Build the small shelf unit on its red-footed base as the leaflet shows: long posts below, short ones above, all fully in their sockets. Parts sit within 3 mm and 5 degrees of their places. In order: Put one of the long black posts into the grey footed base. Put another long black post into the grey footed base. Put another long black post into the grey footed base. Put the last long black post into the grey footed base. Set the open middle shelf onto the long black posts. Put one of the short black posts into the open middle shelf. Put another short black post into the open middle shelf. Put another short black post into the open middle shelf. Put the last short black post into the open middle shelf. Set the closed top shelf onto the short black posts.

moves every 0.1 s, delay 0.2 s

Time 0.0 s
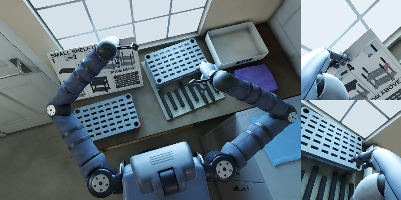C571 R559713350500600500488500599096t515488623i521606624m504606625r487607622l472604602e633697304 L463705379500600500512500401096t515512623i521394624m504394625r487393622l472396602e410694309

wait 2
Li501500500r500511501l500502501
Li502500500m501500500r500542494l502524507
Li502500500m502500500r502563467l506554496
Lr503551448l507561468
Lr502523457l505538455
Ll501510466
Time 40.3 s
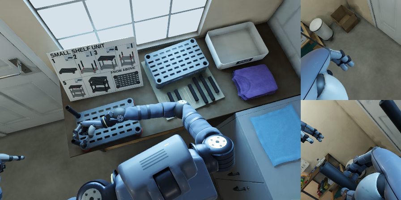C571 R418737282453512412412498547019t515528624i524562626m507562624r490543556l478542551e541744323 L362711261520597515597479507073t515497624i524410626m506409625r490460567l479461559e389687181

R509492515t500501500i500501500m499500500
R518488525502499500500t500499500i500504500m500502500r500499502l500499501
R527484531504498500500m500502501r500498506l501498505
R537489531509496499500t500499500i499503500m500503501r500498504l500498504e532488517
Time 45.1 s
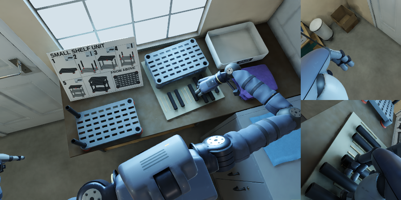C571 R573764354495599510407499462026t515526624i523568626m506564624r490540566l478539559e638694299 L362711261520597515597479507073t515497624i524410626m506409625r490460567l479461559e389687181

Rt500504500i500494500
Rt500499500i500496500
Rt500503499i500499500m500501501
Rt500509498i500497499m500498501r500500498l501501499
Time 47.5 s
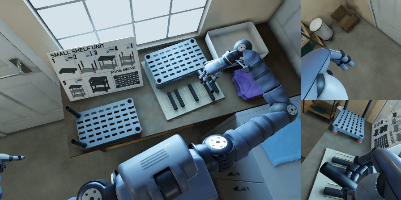C571 R570729353490594468402484485017t515530624i524562625m506562624r490542556l478542551e634696306 L362711261520597515597479507073t515497624i524410626m506409625r490460567l479461559e389687181

R462489497483508501500
R456494496483508501500
R450498495483509502500
R447500494482509502500e484514515
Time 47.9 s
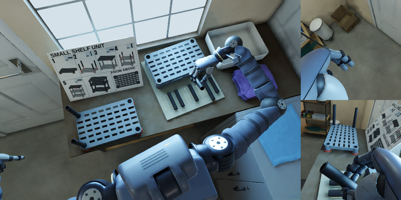C571 R553722351482581444402481503017t515530624i524562625m506562624r490542556l478542551e627703315 L362711261520597515597479507073t515497624i524410626m506409625r490460567l479461559e389687181

R446502494482509502500e482513516
R445502494483508502500e480515516
R445502494483509502500e479516515
R445502494483509502500e479516513
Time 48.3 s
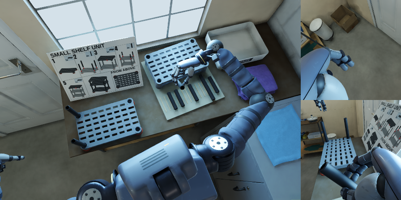C571 R533722349474566430404481518017t515530624i524562625m506562624r490542556l478542551e621708320 L362711261520597515597479507073t515497624i524410626m506409625r490460567l479461559e389687181

R445503493483509502500e478517512
R445503493483509502500e476517512
R446503493483509502500e475517511
R446503493483509502500e474517509
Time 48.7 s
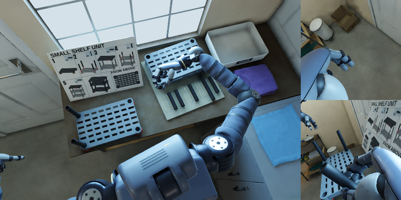C571 R509722345463546419407486534017t515530624i524562625m506562624r490542556l478542551e611715327 L362711261520597515597479507073t515497624i524410626m506409625r490460567l479461559e389687181

R446503493483509502500e472518508
R448507493483509502500e472518507
R452512494485508501500
R465517495489506501500
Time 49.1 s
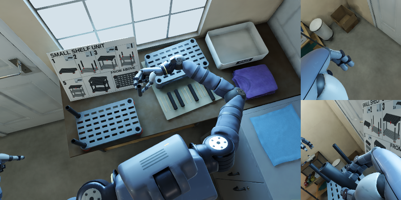C571 R486721342453523415412494547017t515530624i524562625m506562624r490542556l478542551e599722331 L362711261520597515597479507073t515497624i524410626m506409625r490460567l479461559e389687181

R482520498495504501500
R495517500
R501508500500501500500
hold
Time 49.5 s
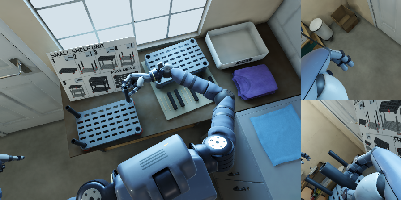C571 R473728341447511416416500554017t515530624i524562625m506562624r490542556l478542551e590729332 L362711261520597515597479507073t515497624i524410626m506409625r490460567l479461559e389687181

hold
hold
R500503501501500499500
R500505501502500498500
